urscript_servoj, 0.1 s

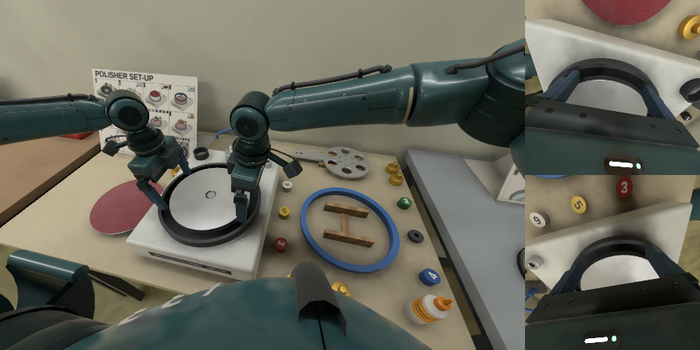R joints 106 -2 -105 90 107 -70 -2, 382 107 909, 0 8 -100, -100 1 0, 110. L joints 113 73 -118 118 97 -77 -47, 385 306 894, 1 -11 -99, 100 0 1, 110. Torso joints 336. Base. Head 12 45. Camera 109 17 1267, 69 15 -71, 21 -98 0
servoj([1.8442, -0.0333, -1.8398, 1.5649, 1.8600, -1.2242, -0.0354]) # right
rq_move(0) # right
servoj([1.9692, 1.2655, -2.0620, 2.0597, 1.7013, -1.3402, -0.8258]) # left
rq_move(0) # left
set_torso([0.336])
set_base([0.000, 0.000, 0.0000])
set_head([0.2101, 0.7849])

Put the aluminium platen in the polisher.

servoj([1.8524, -0.0306, -1.8294, 1.5645, 1.8676, -1.2350, -0.0374]) # right
servoj([1.9780, 1.2666, -2.0531, 2.0583, 1.7132, -1.3555, -0.8305]) # left
set_base([0.000, 0.000, 0.0005])
